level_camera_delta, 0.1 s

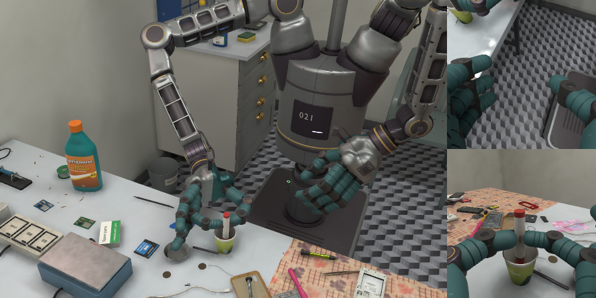R 16 777 801, 27 3 -96, -96 0 -27, 8, tips 0 -21 208, 37 125 232, 0 15 210, -37 138 227. L 273 769 964, -70 71 6, 9 1 100, 96, tips 0 63 232, 37 -61 235, 0 -61 235, -37 -61 235. Camera 873, 1 55 84, 100 -1 0

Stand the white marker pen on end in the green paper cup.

R500500500500500500492t500501499i500500500m500498499r500501500 L500500500500500500501t500500500i500500500m500500500r500500500
